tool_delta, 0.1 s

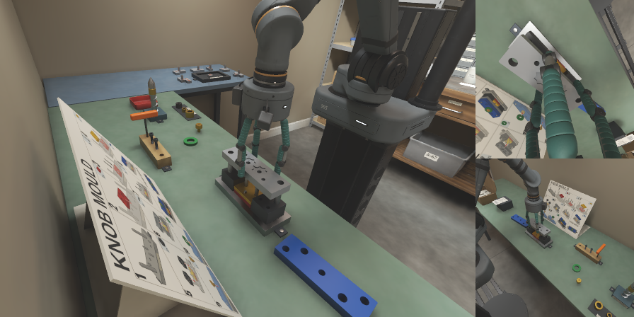R 73 333 480, 1 100 1, 81 -1 58, 81. Base. Camera 1266, 4 55 83, 100 -7 0

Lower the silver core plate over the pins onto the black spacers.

R500501504500500500490
